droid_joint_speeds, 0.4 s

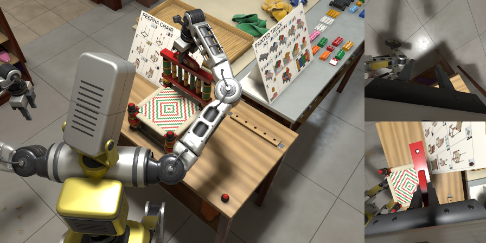R joints 120 37 -96 66 113 -96 -20, 541 -221 1045, 16 20 -97, 79 -61 0, 14. L joints 130 83 -117 115 -80 99 -55, 349 380 892, 0 0 -100, 100 6 0, 54. Torso joints 268. Base. Camera -456 -288 1899, 62 4 -78, 7 -100 0

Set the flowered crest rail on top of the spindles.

[-0.05, 0.04, 0.00, 0.08, -0.03, 0.06, 0.03, 1.00, 0.00, 0.00, 0.00, 0.00, 0.00, 0.00, 0.00, 0.51, 0.000, 0.000, 0.000, 0.000]
